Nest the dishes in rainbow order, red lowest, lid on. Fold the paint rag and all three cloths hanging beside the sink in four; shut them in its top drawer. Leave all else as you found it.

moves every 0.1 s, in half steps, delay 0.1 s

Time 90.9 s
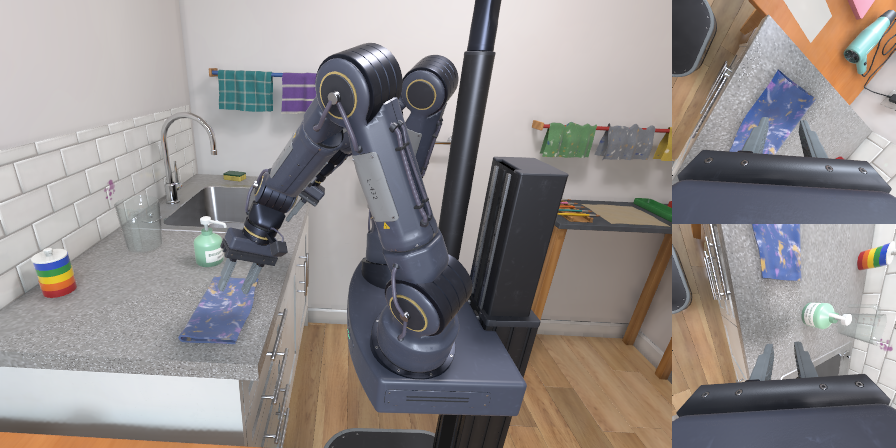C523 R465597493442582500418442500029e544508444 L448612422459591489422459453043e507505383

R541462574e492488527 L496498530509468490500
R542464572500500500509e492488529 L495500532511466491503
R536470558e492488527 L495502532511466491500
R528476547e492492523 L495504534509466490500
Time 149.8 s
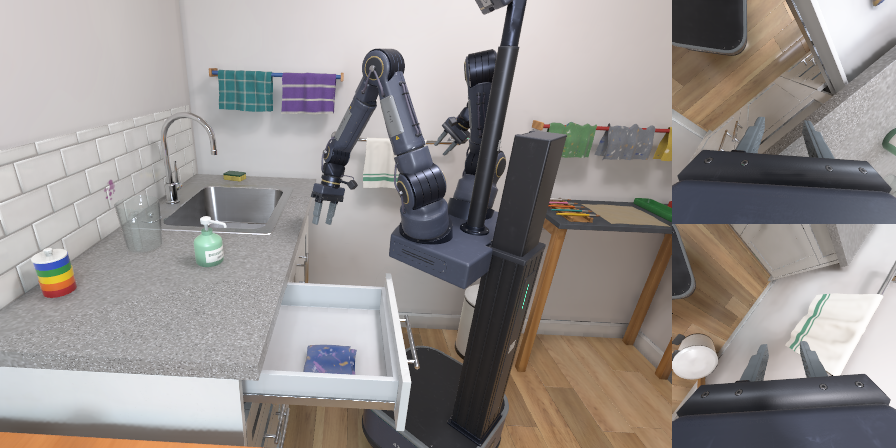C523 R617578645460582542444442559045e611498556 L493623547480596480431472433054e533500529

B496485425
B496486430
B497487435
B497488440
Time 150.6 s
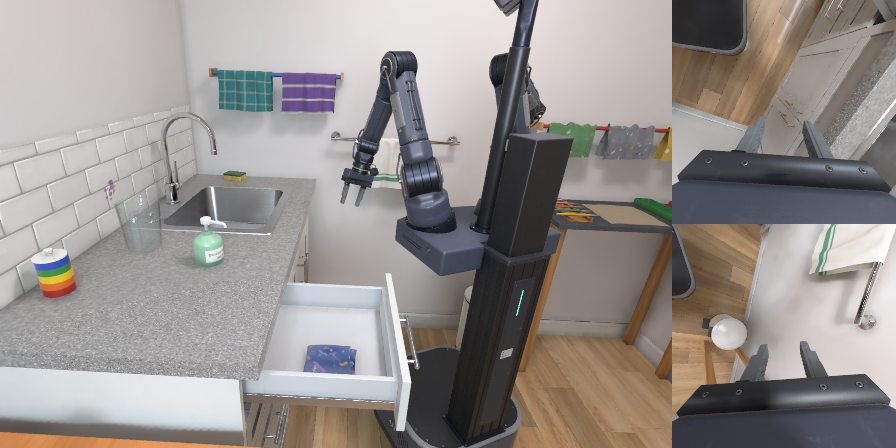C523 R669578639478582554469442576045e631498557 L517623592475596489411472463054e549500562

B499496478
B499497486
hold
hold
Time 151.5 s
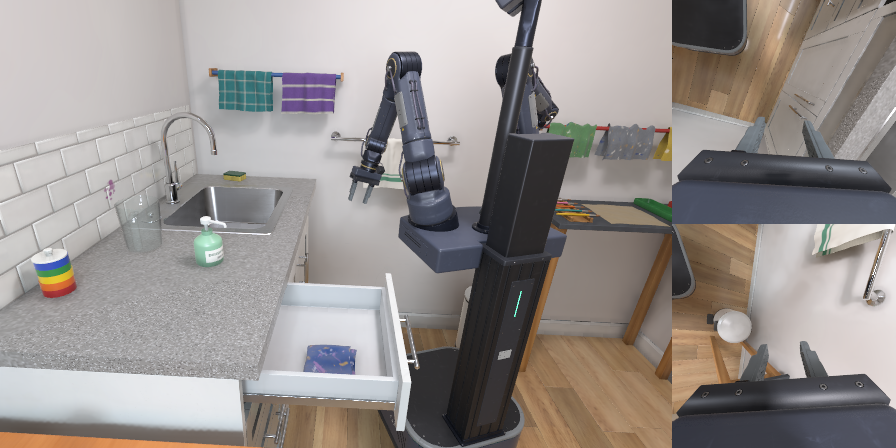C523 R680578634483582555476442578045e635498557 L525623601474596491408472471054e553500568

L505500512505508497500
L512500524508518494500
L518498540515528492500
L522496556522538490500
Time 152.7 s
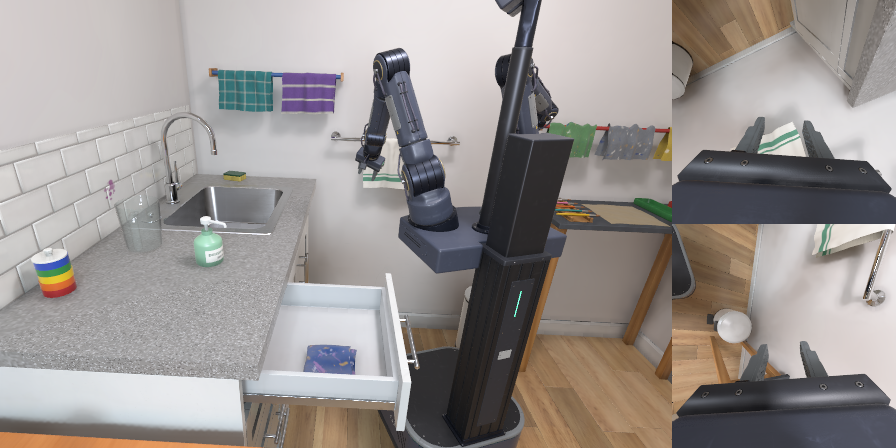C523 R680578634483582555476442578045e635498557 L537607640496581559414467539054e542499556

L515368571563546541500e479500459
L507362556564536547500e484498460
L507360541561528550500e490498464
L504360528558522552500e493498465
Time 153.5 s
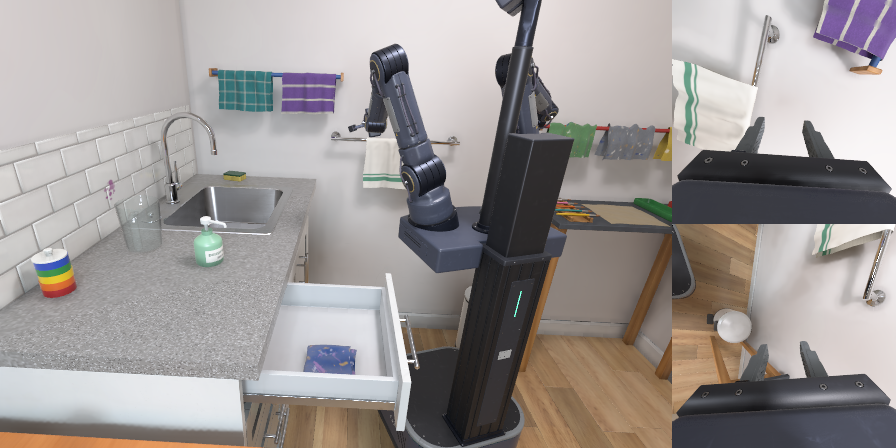C523 R680578634483582555476442578045e635498557 L540553660503511599480403511054e538498540

L502438492526500526500e501500488
L502460492517498515500e500500492
L503482497509498507500
hold
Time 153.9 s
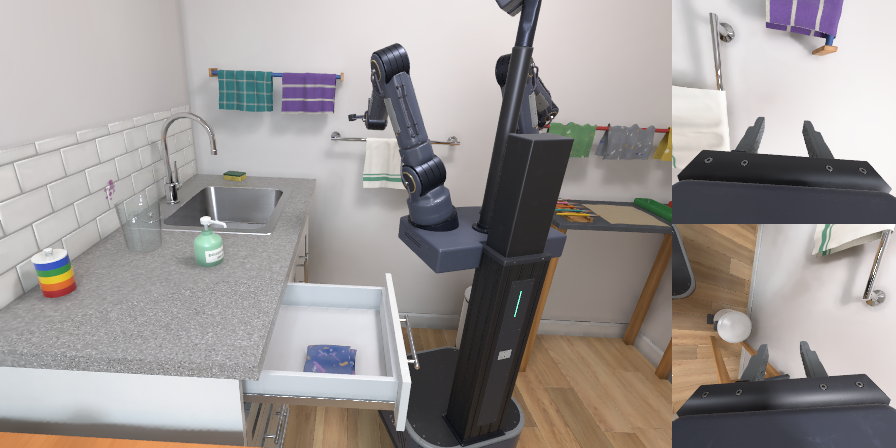C523 R680578634483582555476442578045e635498557 L540539659502492600499400492054e538498537

hold
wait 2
R500500500
R501500504
R499502512501502498500
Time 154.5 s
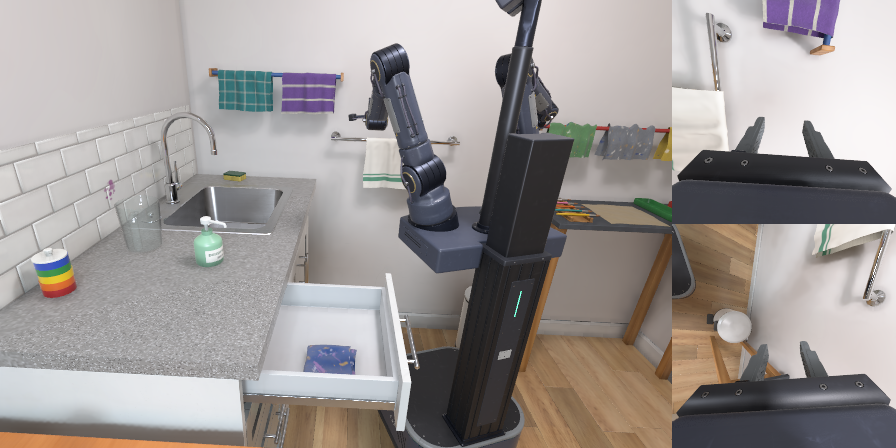C523 R680578634483582555476442578045e635498557 L540539659502491600500400491054e538498538

R497504518501504498500e504498499
R493506525501506498500e509496498
R489506532503506497500e513496499
R485506537505506497500e512496501
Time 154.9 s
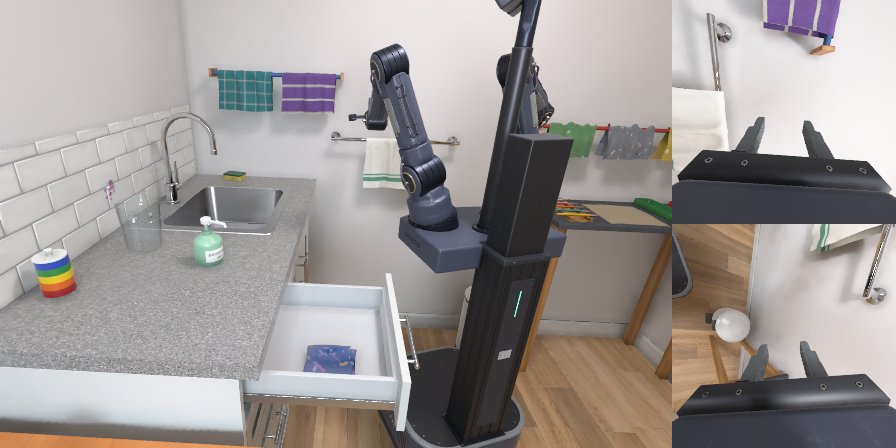C523 R679579639486582556477443579045e636498557 L540539659502491600500400491054e538498538

R478506542505506497500e513494504
R472504548507508498500e513494504
R464504552508510500500e516494502
R454504553510510503500e520494504
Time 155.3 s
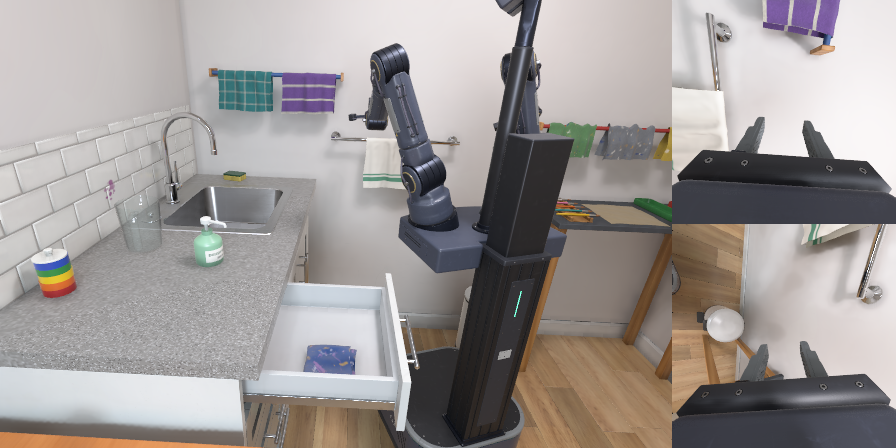C523 R674581648490580559480440578045e639496558 L540539659502491600500400491054e538498538

R444500551513510504500e520492502
R434496550515510506500e522492502
R424492547516510509500e526492503 L501498496
R417490543518512511500e526492503
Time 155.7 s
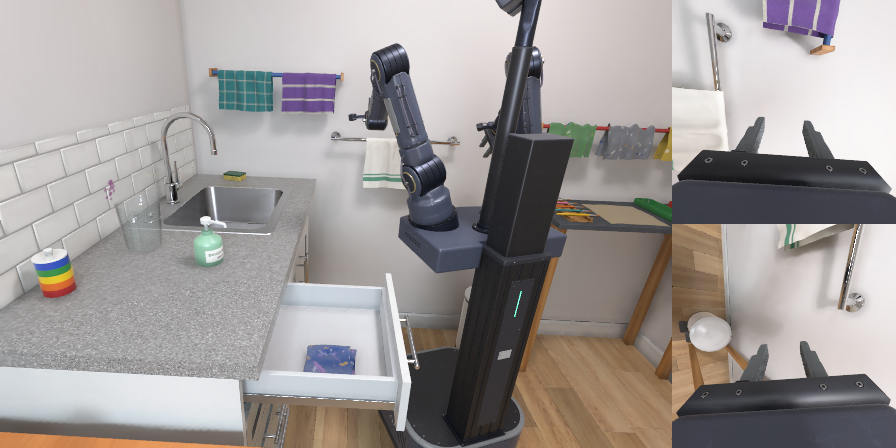C523 R662581660493575566488434574045e643495559 L540539659502491600500400491054e538498538

R409484534519512514500e527492506
R407480528520510516500e527492506
R405474519523508515500
R411470514524506509500
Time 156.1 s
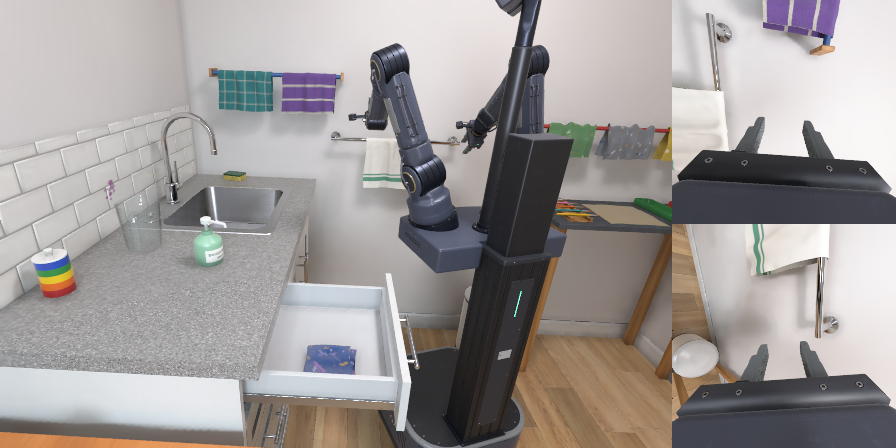C523 R643579668493565576500424565045e647494560 L540539659502491600500400491054e538498537

R418462510526504503500
R426456506529504500500e508498515
R433452502531502494500e509498519
R438448499534500491500e509498521
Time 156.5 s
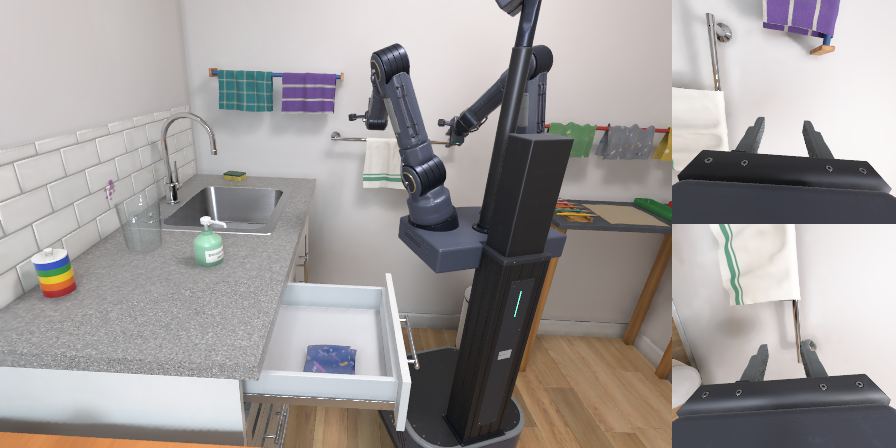C523 R625571670494549587505413549045e650493563 L540539659502491600500400491054e538498537

R443444494534500489500e500500521
R448440487534502491500e498500520
R453442482531502492500e499502518
R457444477530502496500e499502518
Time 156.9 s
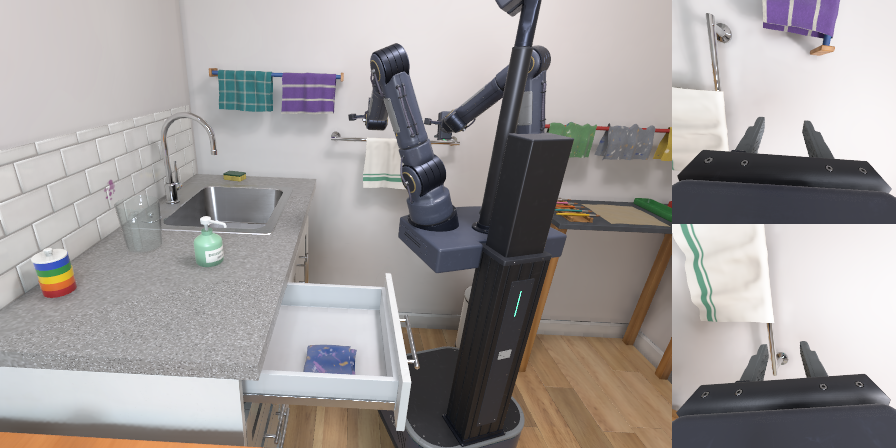C523 R612560669497527596499404527045e651493567 L540539659502491600500400491054e538498537

R462446475528502497500e497502518
R466448472525502499500e498502516
R473454471523504500500e496502513
R479460471520504504500e497502512
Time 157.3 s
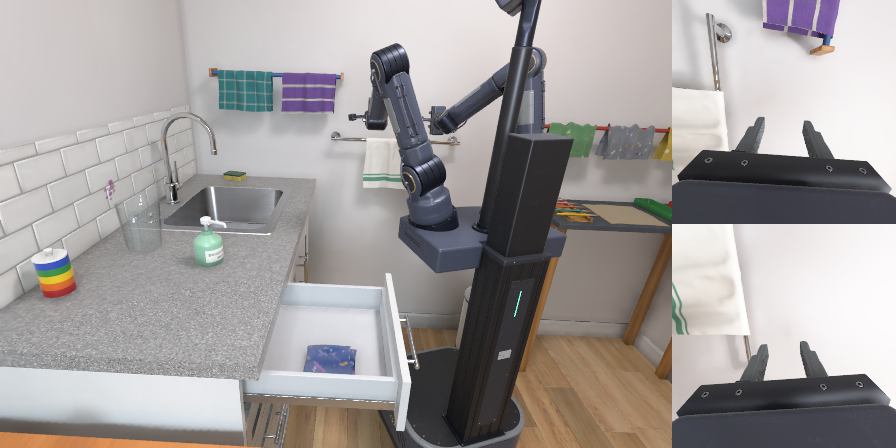C523 R603549664499507600497400507045e651493571 L540539659502491600500400491054e538498537

R485466473516502502500e497502510
R488470478514502502500e500500508
R492476483510502503500e498502508
R496484486508502502500e498500506
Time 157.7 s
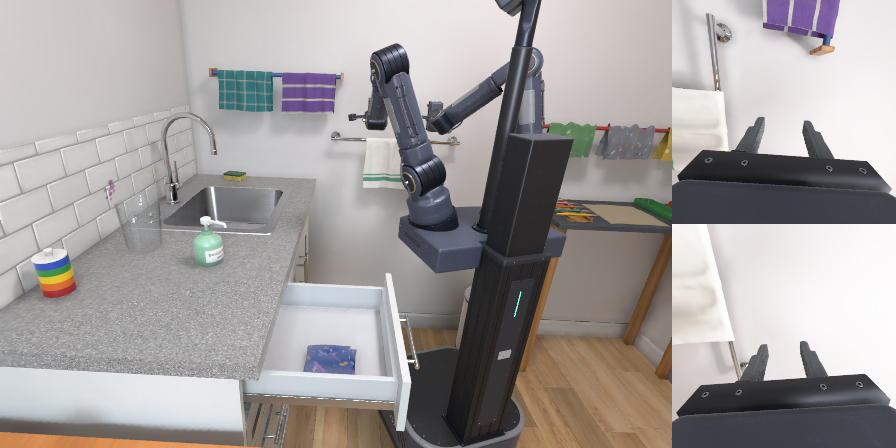C523 R599541659502495600499400495045e651493573 L540539659502491600500400491054e538498537

R500492492
hold
R502498499
hold
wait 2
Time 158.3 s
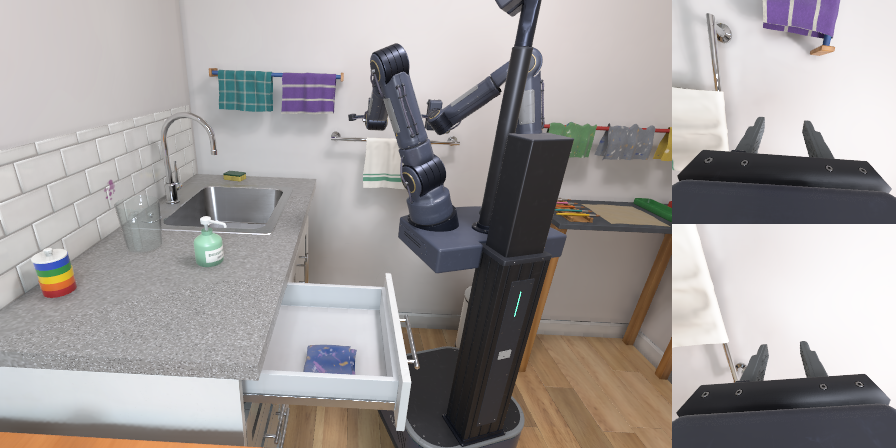C523 R598539657503491600500400491045e651494573 L540539659502491600500400491054e538498537

hold
R505500497
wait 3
R502500499 L502500499
R502506499e500506500 L502504499e500506500
R502512499e502514501 L502512499e501514498
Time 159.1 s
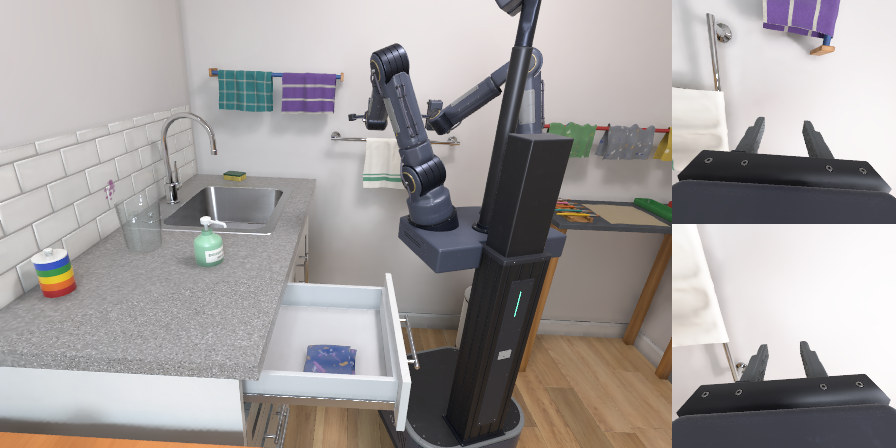C523 R598539657503491600500400491045e651494573 L540539659502491600500400491054e538498538

R502518499e502522501 L502518499e501522498
R502524499e502526501 L502524499e501526498
R503532497e500534500 L503530497e501532498
R503538497e500538500 L503536497e500538500
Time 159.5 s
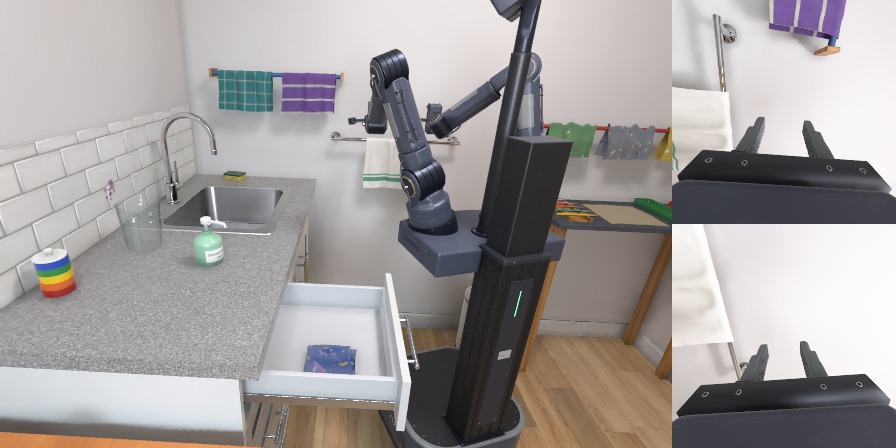C523 R598544657503491600500400491045e651498574 L540544659502491600500400491054e538502538

R502544499e498542499 L502542499e499542502
R502548499e496544501 L502550499e498544506
R502552499e494544500 L502552499e496544507
R502548499e496544501 L502548499e497544503
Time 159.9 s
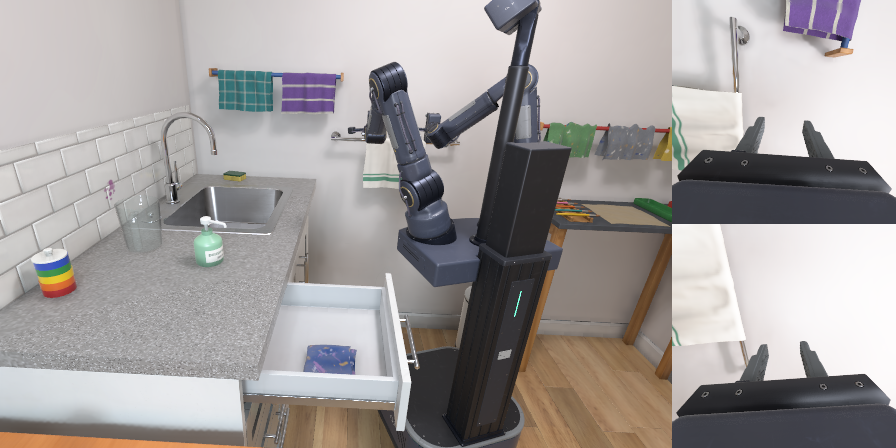C523 R598553657503491600500400491045e650507574 L540553659502491600500400491054e538511538

R502540499e500542500 L503540497e501542498
R503542497e500544500 L503542497e500544500
R503540497e500542500 L502540499e500542500
R501538498e502542501 L502538499e500542500
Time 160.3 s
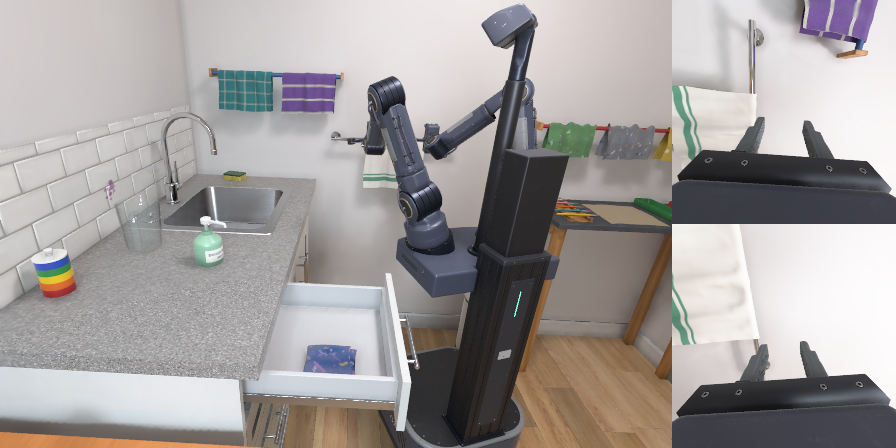C523 R599563657503491600500400491045e650516574 L540563659502491600500400491054e538520538

R501538498e502542501 L502538499e501542498
R502542499e500542500 L502542499e500542500
R502542499e500542500 L502540499e500542500
R502542499e500542500 L502540499e500542500
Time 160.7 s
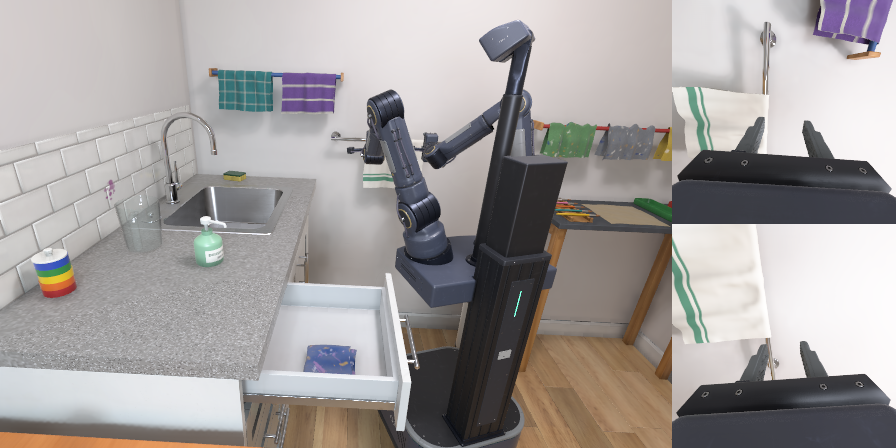C523 R598572657503491600500400491045e650525574 L540572659502491600500400491054e538529539

R502540499e500542500 L502540499e501542498
R502542499e500542500 L502542499e499542502
R502542499e500542500 L502542499e500542500
R502540499e500542500 L502540499e501542498
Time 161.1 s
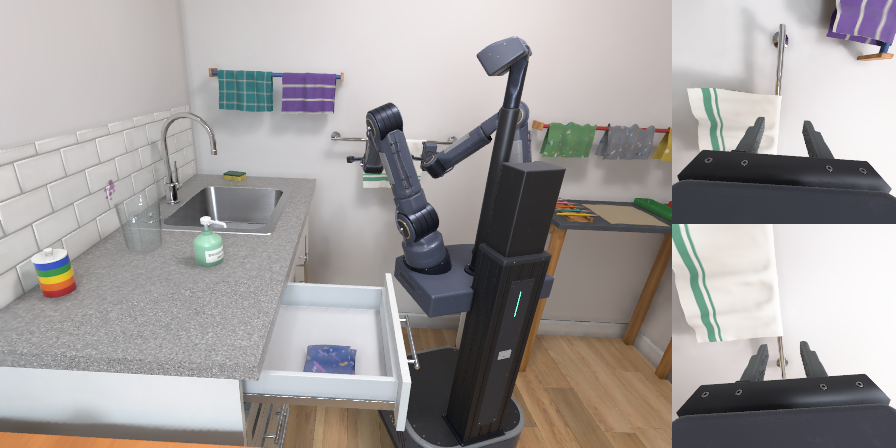C523 R598581657503491600500400491045e650534574 L540581659502491600500400491054e538538539

R502540499e500542500 L502542499e500542500
R502542499e500542500 L502540499e500542500
R502540499e500542500 L502538499e501542498
R503542497e500542500 L501542496e499544498
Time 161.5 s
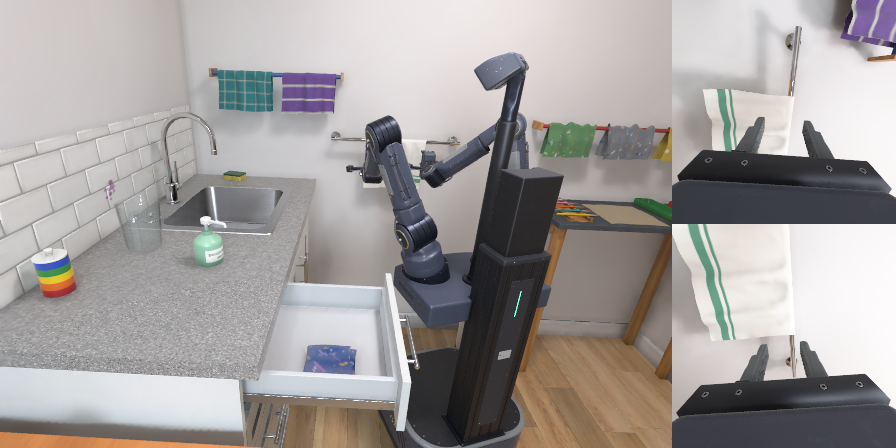C523 R599590657503491600500400491045e650543574 L540591659502491600500400491054e538548539

R501540496e500542500 L501540498e500542500
R501540498e500542500 L502538499e500542500
R502542499e500542500 L504542499e500542500
R502540499e500542500 L502542499e500542500
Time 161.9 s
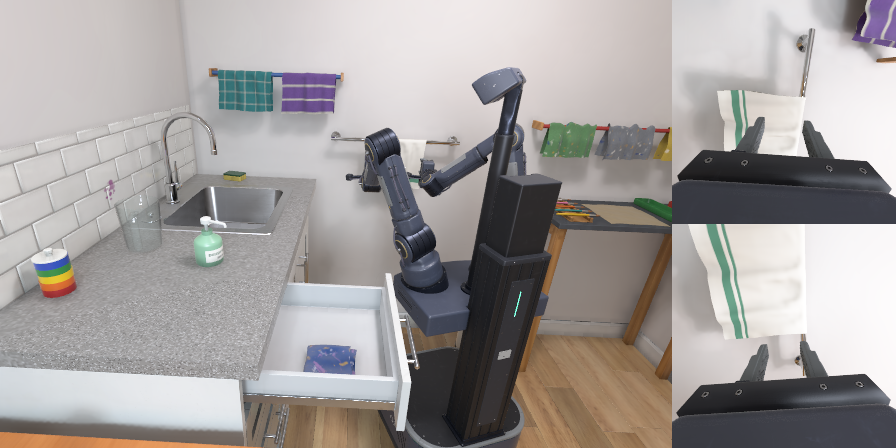C523 R598600657503491600500400491045e650552574 L540599659502491600500400491054e538557539

R502540499e500542500 L502540499e500542500
R502538499e502542501 L501538498e501542498
R502540499e502542501 L501538498e501542498
R502540499e500542500 L502540499e501542498
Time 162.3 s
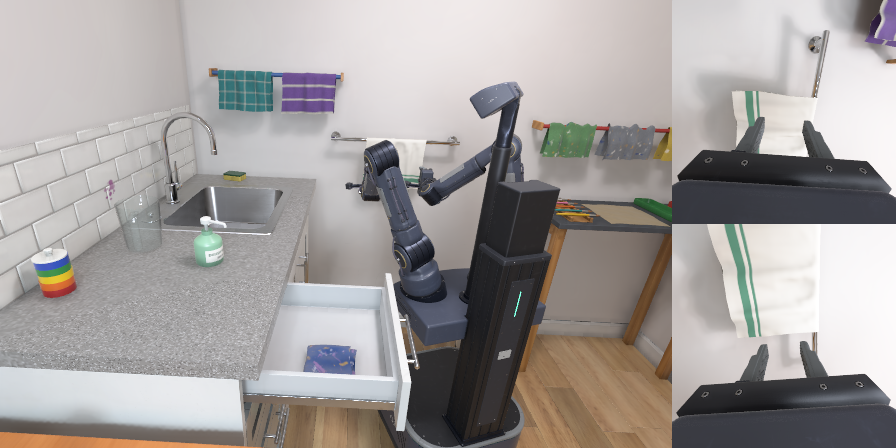C523 R599609657503491600500400491045e650562574 L540609659502491600500400491054e538566539

R502540499e500542500 L502540499e500542500
R501544498e498542501 L502542499e499542502
R501542498e499542502 L502540499e500542500
R502540499e500542500 L502540499e501542498
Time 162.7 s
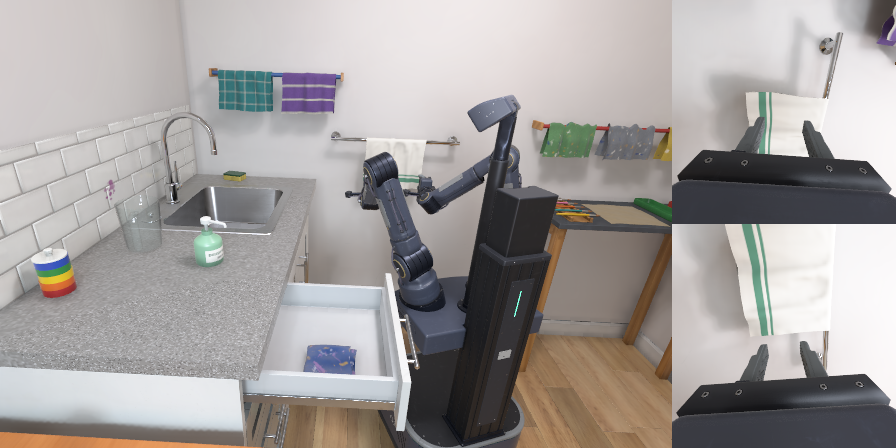C523 R599617657503491600500400491045e650571574 L540617659502491600500400491054e538575539

R502540499e501542498 L502542499e500544500
R502542499e500544500 L502542499e500544500
R502542499e500542500 L501542498e500542500
R502540499e500542500 L502540499e501542498
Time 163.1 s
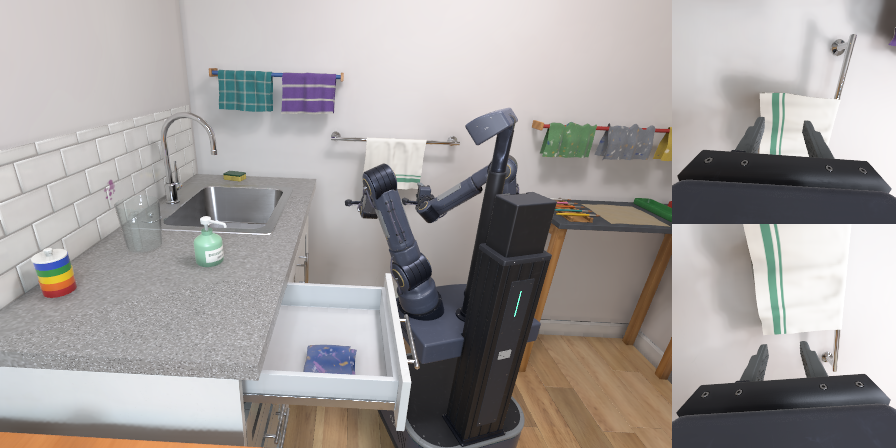C523 R599626657503491600500400491045e650580574 L540626659502491600500400491054e538584539

R501538498e502542501 L502538499e501542498
R501534498e504540499 L501532498e502542494
R502530499e507538498 L501528498e502540492
R502522499e506530500 L502520499e502530494
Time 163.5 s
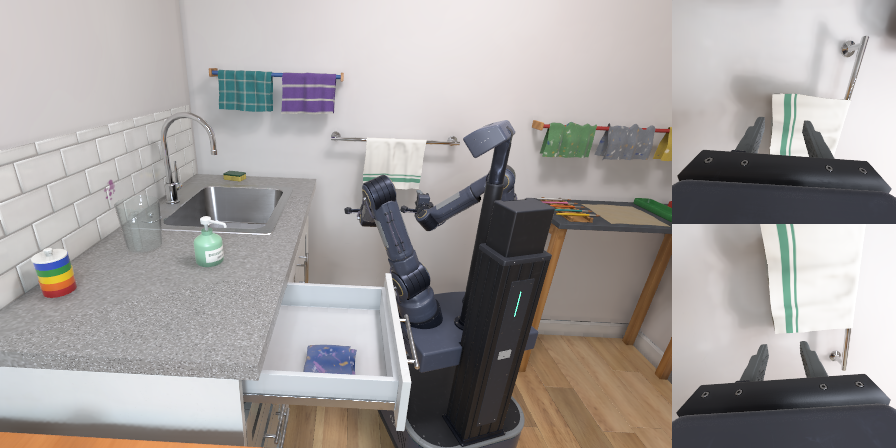C523 R598635657503491600500400491045e650589574 L540636659502491600500400491054e538593538

R502514501e502518501 L502514499e501518498
R502508501 L501508498
hold
hold
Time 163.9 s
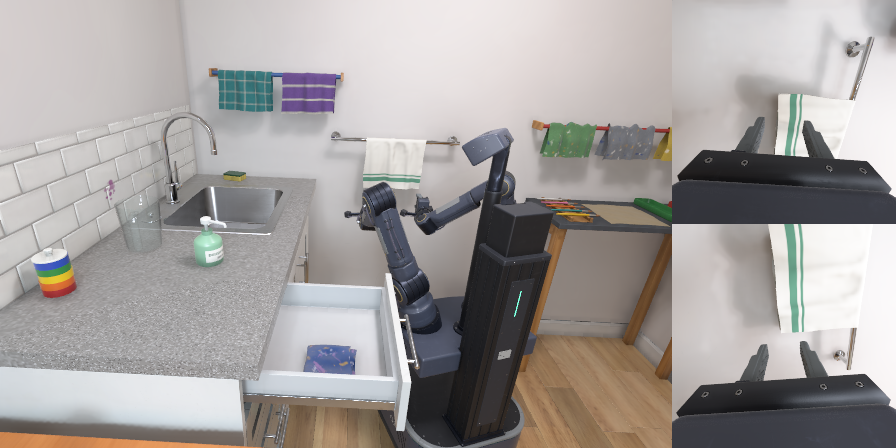C523 R599639657503491600500400491045e651594573 L540639659502491600500400491054e538598537

L502500501
hold
hold
R501502502504500501500 L503502503504500501500
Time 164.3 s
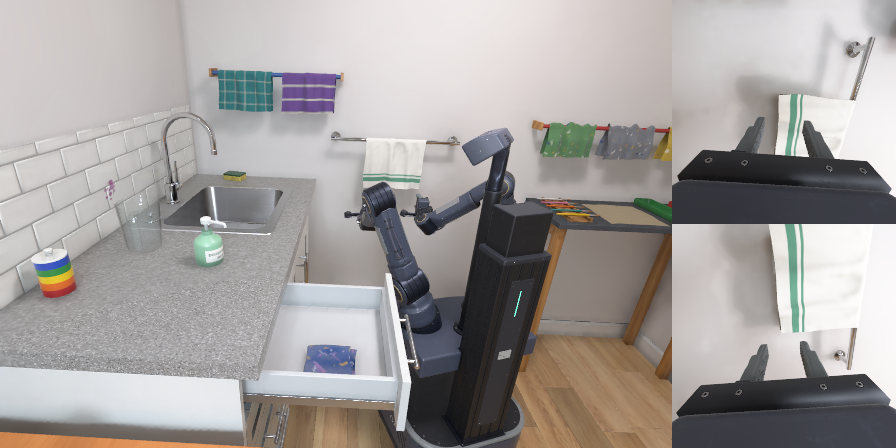C523 R599639657503491600500400491045e651593573 L540639659502491600500400491054e538598538

R504504507508500500497 L504504507508500500496
R504510516515500498500 L504508516515500500500
R506512523521500500500 L506510523521500500495
R508516531529500500500 L506518531527500499495
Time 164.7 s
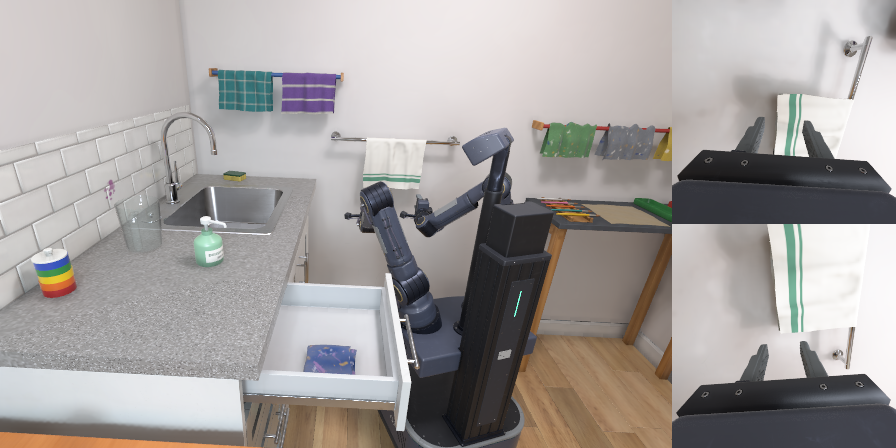C523 R599640659503487599500401487045e647594575 L540640660502487599500401487054e536599543

R509518534534500499495 L507520535534502499495
R509522536535500500500 L508524538536500498496
R509520536535500500497 L509522536538500498494
R509522536535500500500 L510522536537500500500
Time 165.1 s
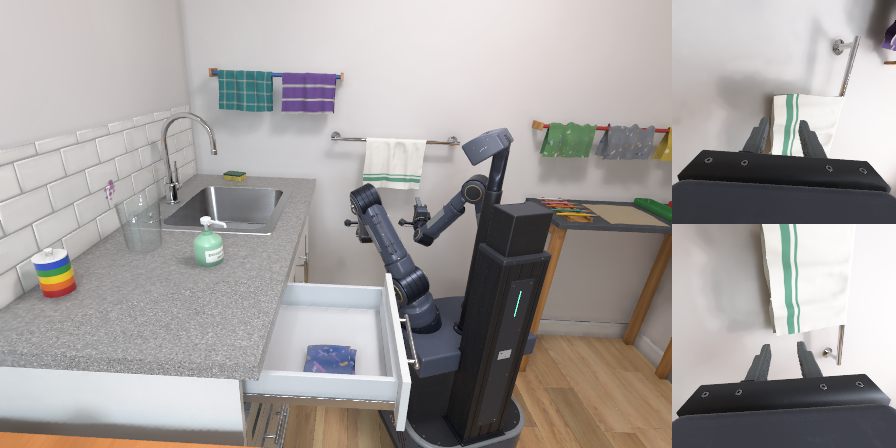C523 R600644667503463593499407463037e631602581 L541645668502464593499407464042e529608563

R509522536538500498497 L508524538537500500496
R509522536538500498500 L509522536537500500500
R509524536537500500500 L509524536536500498496
R509524534535500500500e443590548 L509524534536500498500
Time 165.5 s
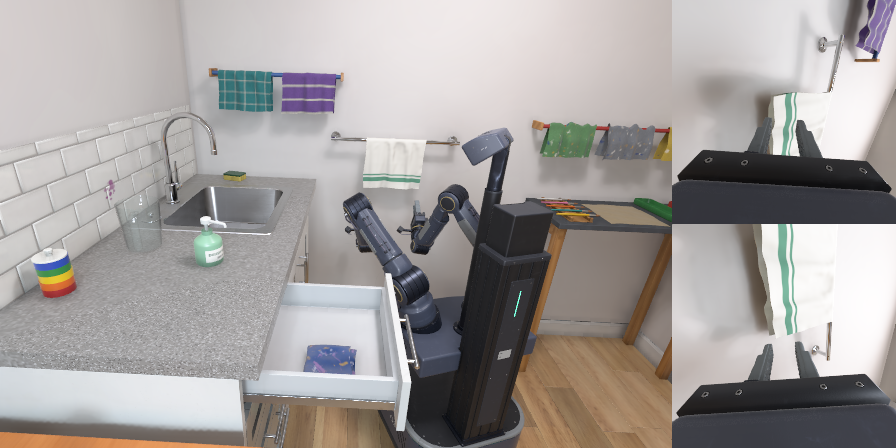C523 R601649675502440580498420440031e615616593 L542650677502440580499420440034e525624584

R510524532535500500496e443596538 L509524534535500500497
R508516529532500499500e452590530 L508518531531500501500
R509508527525500499500e468574526 L507508527525500499500
R506498523519500499500e481550517 L506498523519500499500
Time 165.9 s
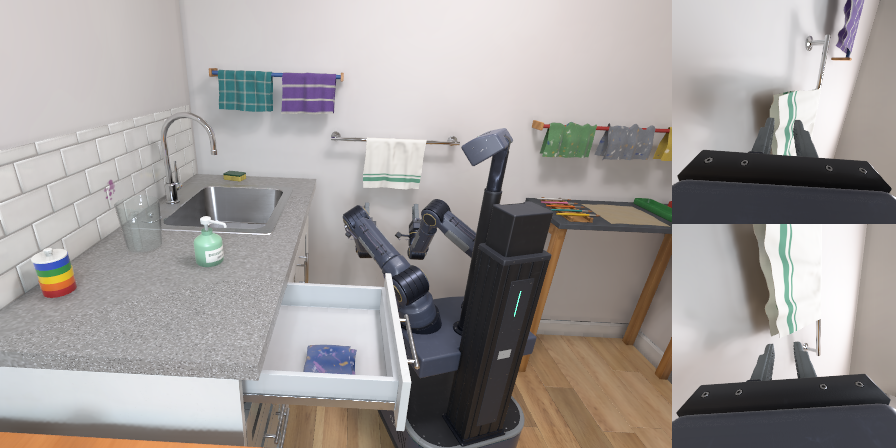C523 R603654682502422562498438422027e604635602 L544655684502422562498438422027e526642598

R505490520510500501500e489532509 L503490520513500499500
R503480520506500500500e488520499 L503478520
R503476520e488516492 L503474520502500501500
R503468520502500501500e489510488 L503468520502500501500
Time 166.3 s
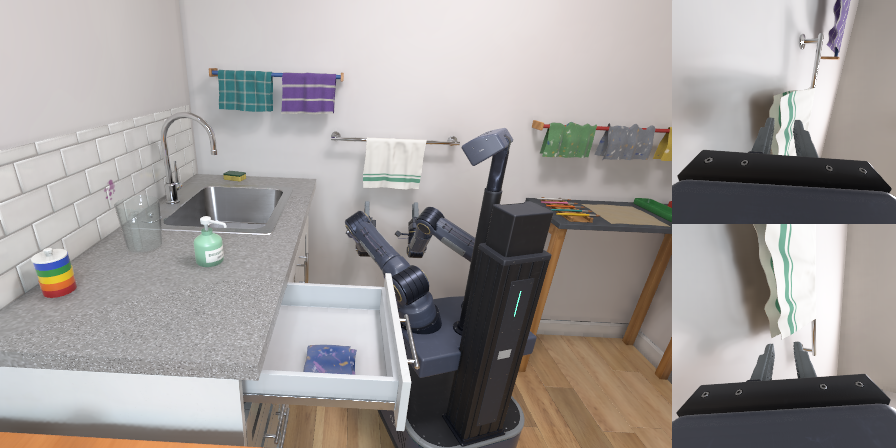C523 R603653686501416554498446416027e601643604 L544654688502416554498446416027e529648603

R501468519e496500493 L503468520
R502472515 L502470515
R504480509 L501478511
R503490505 L503490505
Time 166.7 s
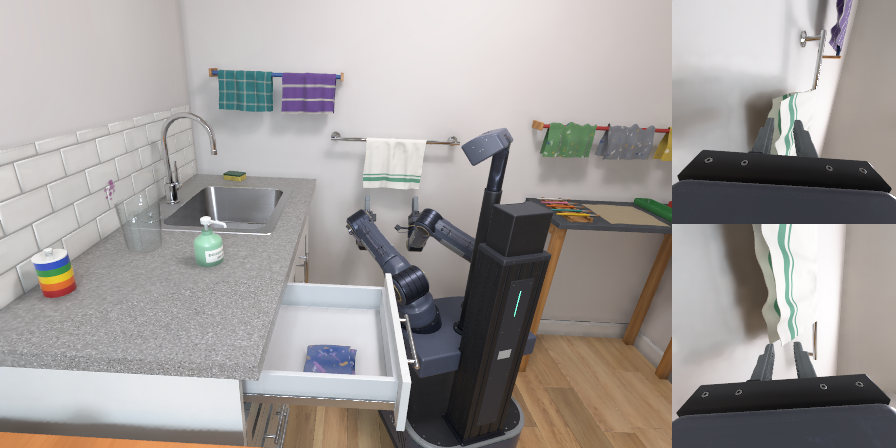C523 R603646691501415553498447415027e600643602 L544647693502415553498447415027e530647603

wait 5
L502498499
hold
hold
R501492502 L503492503
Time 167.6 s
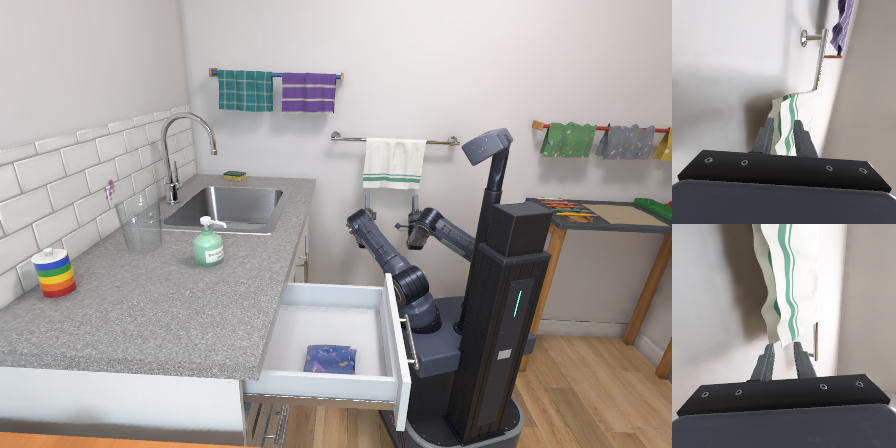C523 R604645692501415553498447415027e600642602 L545646694502415553498447415027e531646603

R502484509 L502484509
R502480513 L503478511
R502480513 L503478511
R502478513 L502476513
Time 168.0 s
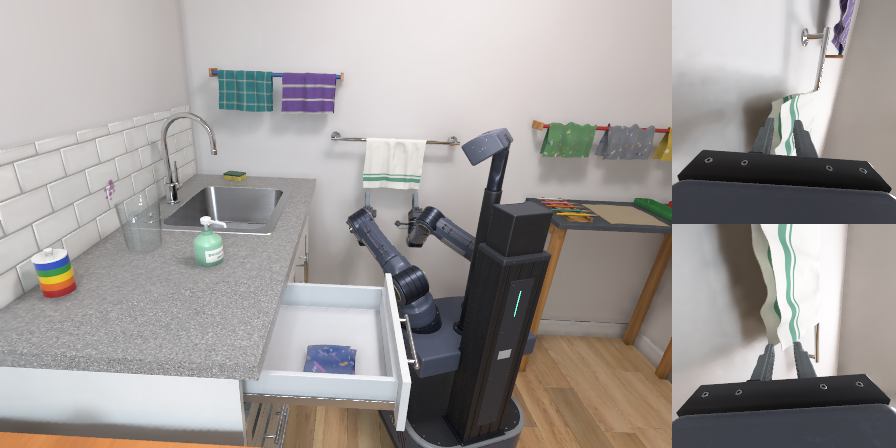C523 R604642694501415553498447415027e601641603 L545643696502415553498447415027e531646604

R502476513 L501476513
R501478513 L501478511
R501480511 L502480509
R502482509 L502482509
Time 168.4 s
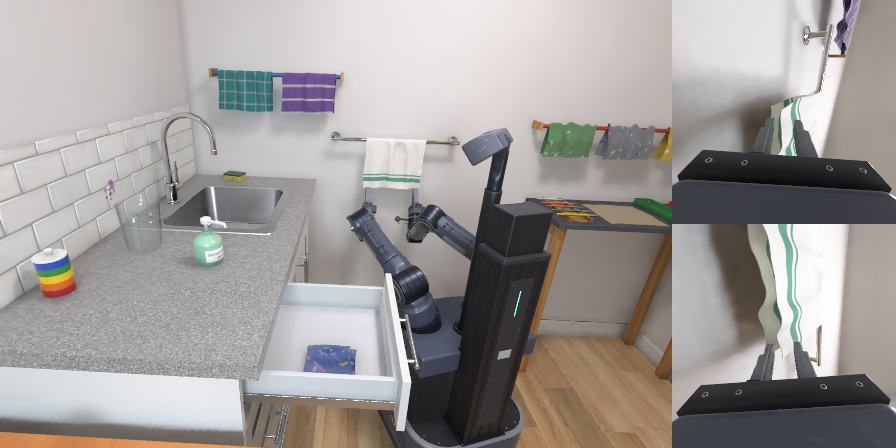C523 R604638697501415553498447415027e602640604 L545638699502415553498447415027e532644604

R502482509 L504482509
R502482509 L504482509
R502482509 L502480507
R502482509 L502482507
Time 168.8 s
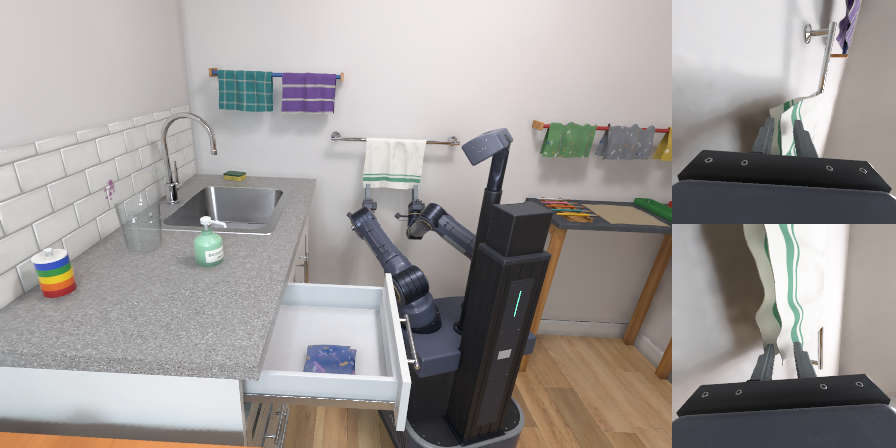C523 R604634700501415553498447415027e604638604 L545635701502415553498447415027e533644604

R502486507 L500484506
R503492503500500500497 L501490504
R502496501500500500496
R502498499500500500509
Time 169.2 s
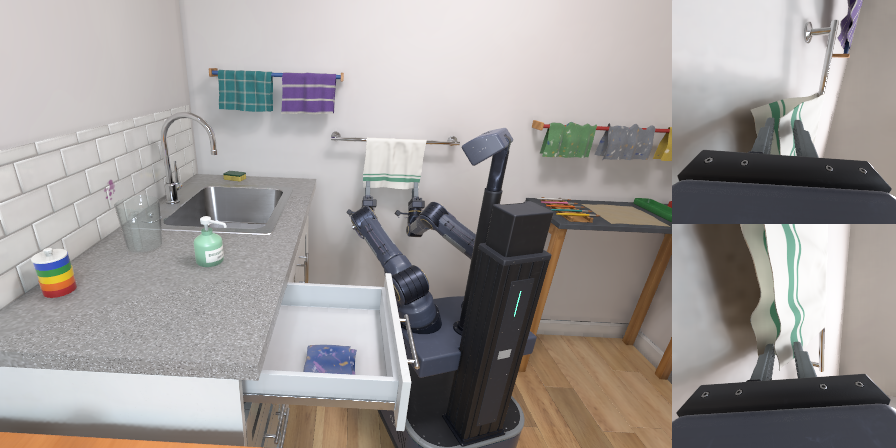C523 R604632701501415553498447415025e605637605 L545633703502415553498447415027e534643604

hold
L502498499500500500497
R501498498
hold
